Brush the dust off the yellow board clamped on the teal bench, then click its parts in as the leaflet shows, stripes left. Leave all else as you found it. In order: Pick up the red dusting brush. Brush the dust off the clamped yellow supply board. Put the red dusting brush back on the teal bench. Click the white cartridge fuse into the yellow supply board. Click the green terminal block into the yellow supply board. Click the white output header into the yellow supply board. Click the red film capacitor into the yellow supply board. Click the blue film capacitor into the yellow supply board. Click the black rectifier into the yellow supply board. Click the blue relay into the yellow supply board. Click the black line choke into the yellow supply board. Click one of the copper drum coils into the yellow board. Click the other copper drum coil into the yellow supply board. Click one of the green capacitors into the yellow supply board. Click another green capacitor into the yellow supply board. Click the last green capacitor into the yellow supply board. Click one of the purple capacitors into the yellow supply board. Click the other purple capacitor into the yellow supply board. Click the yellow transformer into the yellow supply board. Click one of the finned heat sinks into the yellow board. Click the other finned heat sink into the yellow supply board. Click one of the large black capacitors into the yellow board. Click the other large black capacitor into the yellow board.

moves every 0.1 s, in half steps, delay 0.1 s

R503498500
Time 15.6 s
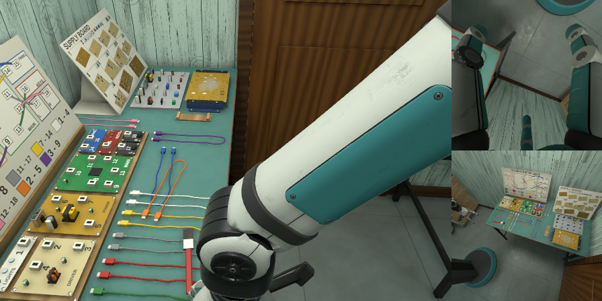C539 R504628299500600500450500414158t500410647i585472647m553573647r447573647l415472647e571489289

Ri502499499l498499499
Ri510497495l490497495
Ri519494489l481494489
Ri518494489l482494489
Ri516495489l484495489
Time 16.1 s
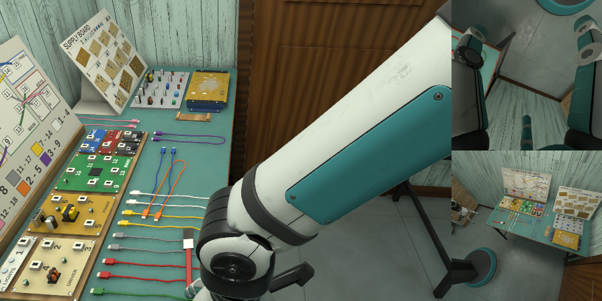C539 R504628299500600500450500414158t500410647i601467638m553573647r447573647l399467638e571489289

Ri512496491l488496491
hold
hold
R501500504
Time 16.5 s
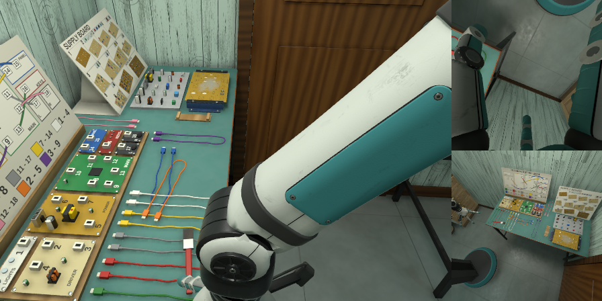C539 R504628299500600500450500414158t500410647i612463630m553573647r447573647l388463630e571489289

R495504518500506500500t500504500m498497500r502497500
R487512539500516500500t500507500m496494500r504494500
R473522571500526500500t500510500m494492500r506492500
R462532598500536500500t500510500m494492500r506492500
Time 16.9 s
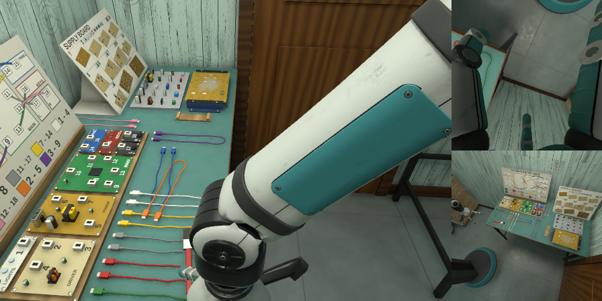C539 R500631307501600500440500420149t500418647i612464630m548567647r452567647l388464630e567492293

R458538613501542501500t500508500m494492500r506492500
R455540619501544501500t500506500m494492500r506492500
R453540620501546501500t500505500m494491500r506491500
R453542620501546501500t500506500m494491500r506491500
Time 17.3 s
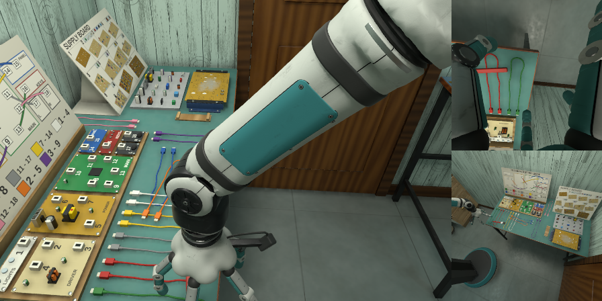C539 R490640333501600500417500444126t500427647i612464630m541556647r459556647l388464630e556505306

R454542621501544501500t500507500m494491500r506491500
R453540620501544501500t500507500m493491500r507491500
R455538616501544501500t500508500m493491500r507491500
R459536606501540501500t500508500m493491500r507491500
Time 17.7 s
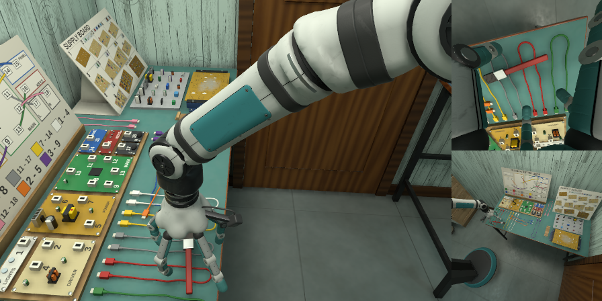C539 R479649359501600499403501474102t500436647i612464630m533546647r467546647l388464630e549523320

R470526580501530501500t500508500m493491500r507491500
R481516550501520501500t500508500m493491500r507491500
R492506524t500509500m493490500r507490500
Rt500510500m493490500r507490500
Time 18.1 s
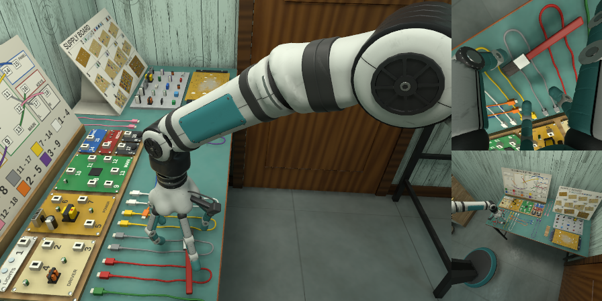C539 R474654371501600499401501490077t500447647i612464630m525535647r475535647l388464630e547535326

R500496500501500501500t500510500m493490500r507490500
Rt500510499m493491499r507491499
Rt500511499m493491499r507491499
R503498500t500511500m497495500r503495500
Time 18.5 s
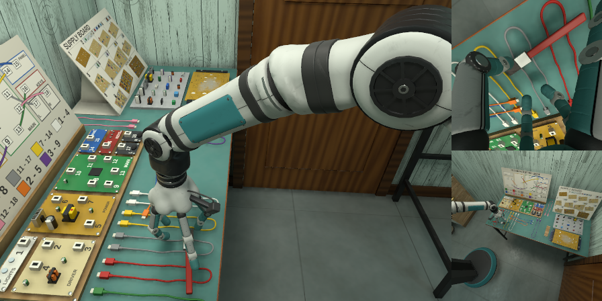C539 R474654371500600500400500490049t500460646i612464630m517523647r483523647l388464630e547535326

Rt500511500m497496500r503496500
Rt500511500m497496500r503496500
Rt500511500
Rt500503498i501500499m497496498r503496498l499500499
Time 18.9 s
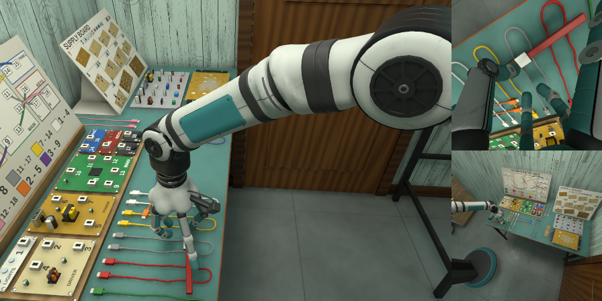C539 R474654371500600500401500490032t500474647i612464630m513519647r487519647l388464630e547535326

R503496500t500512494i498501501m492488494r508489494l502501501
Rt500502500i501500499m500500501r500500501l499500499
Rt500503499i501500499m499498499r501498499l499500499
Rt500510495i501500499m495493495r505493495l499500499
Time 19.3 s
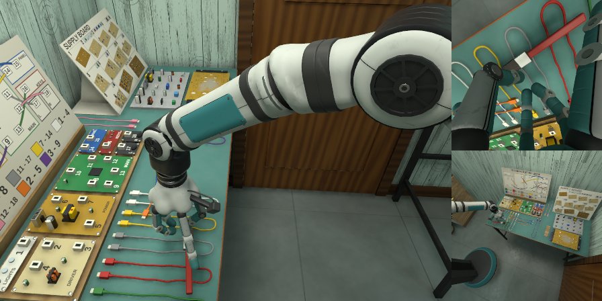C539 R474653371500600500401500490021t500480644i609465633m510514645r490514645l391465633e547535326

Rt500498502i504499496m502503501r498503501l496499496
Rt500498502i503499497m501501501r499501501l497499497
R506504495t500503499i501499499m498498499r502498499l499499499
R513516485t500497502i502499498m503504502r497504502l498499498
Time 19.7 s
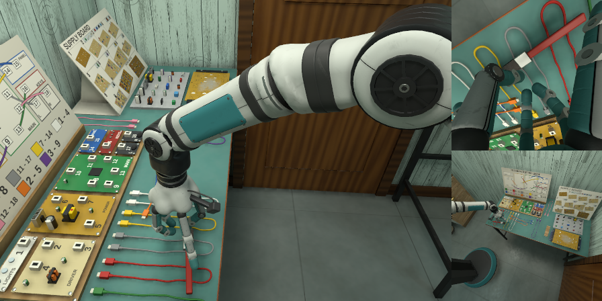C539 R475654371500600500401500490017t500482644i608465633m509512644r491513644l392465633e547535326

R521530472i504499496l496499496
R527544464
R525548468501502501500
R518544481
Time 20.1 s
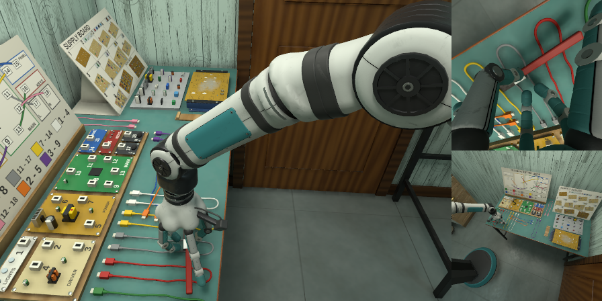C539 R479663364500600500400500491026t500478646i609465633m512517646r488517646l391465633e546534324

R509528492
R503512497
hold
hold
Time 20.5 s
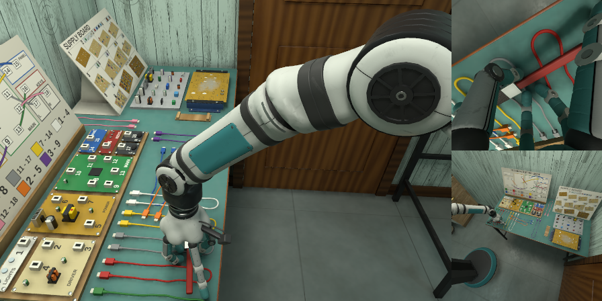C539 R480667363500600500400500491027t500478647i609465633m512517646r488517646l391465633e546536324

hold
R503500500
R503504500
R503506500
R501510501
R501498501
Rm500501501
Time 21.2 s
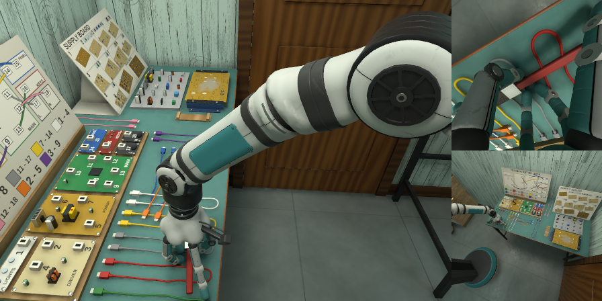C539 R480667363500600500400500491026t500479646i609465633m512517646r488517646l391465633e545536324

hold
hold
hold
hold
R503500497t500503500i504498496m498497500r501498500l496498496
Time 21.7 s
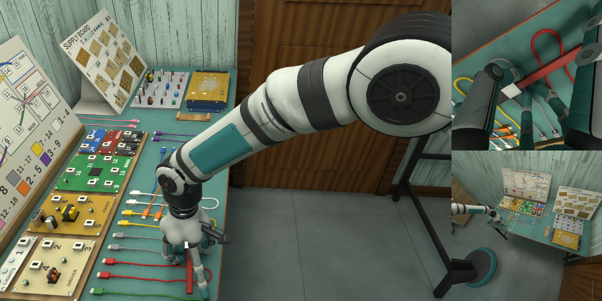C539 R480667363500600500400500491027t500478646i609465633m512517647r488517646l391465633e546536324

R503502494t500505500m497496500r502497500
R503504494m497496500
Rt500504500m497496500r503497500
Rt500504500m498496500r503497500
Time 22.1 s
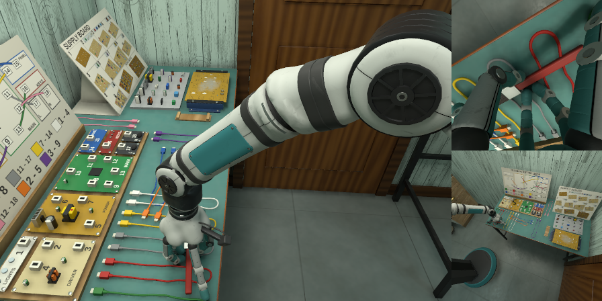C539 R480667363499600500400500491018t500483646i610464632m509513646r490514646l390464632e545536324

Rt500504500m498496500r503497500
Rt500499500m501500500r502496500
R504502499r502496500
Rt500503499m499497499r500499499
R504500499t500508497i501500499m496495498r502497498l499500499
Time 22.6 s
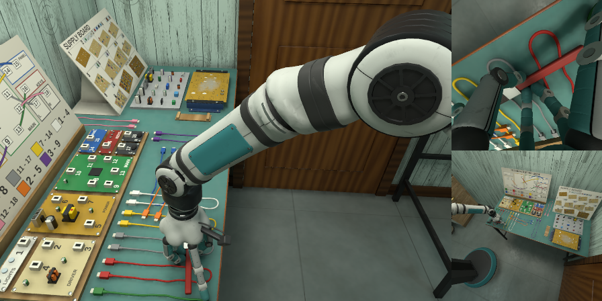C539 R480667363499600500400499491014t500483647i610464632m509512647r492511647l390464632e546536324

Rt500511495i498501502m495493496r503495496l502501502
Ri495502505m495493496r504494496l505502505
Ri494502505m496492496l506502505
R503498500i494502505l506502505
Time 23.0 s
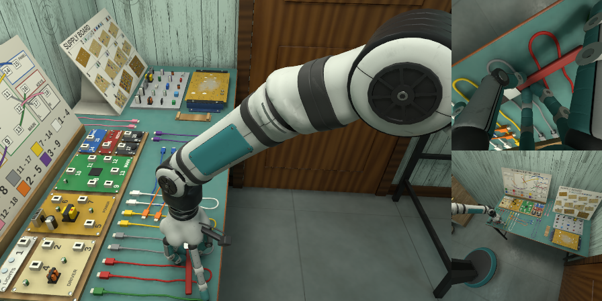C539 R480667362500600500400500491012t500486646i606466635m507511647r493511646l394466635e546536324

R503484500i495502504l505502504
R506468500
R520452501
R541446497500504500500
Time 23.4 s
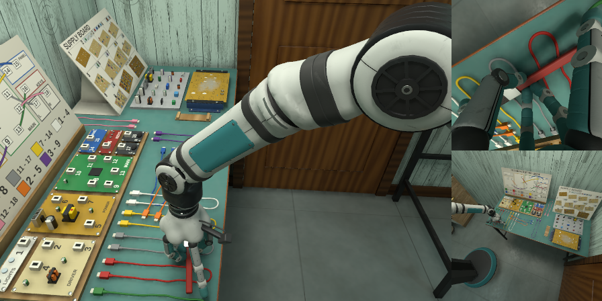C539 R480663362500600500400500491012t500486646i601468639m507511647r493511646l399468639e547530323

R571448494500508500500
R598456491501508499500
R614460490503510500500
R619458487503512500500
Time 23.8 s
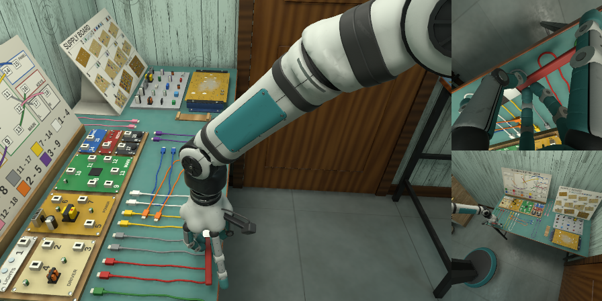C539 R497653361499600502400499496012t500486646i600468640m507511647r493511646l400468640e558513322

R622458487501512499500i499500500m497492495r502494496l501500500
R619460487501510499500
R607464488501510499500
R590470491501508499500i496501502r502494498l504501502
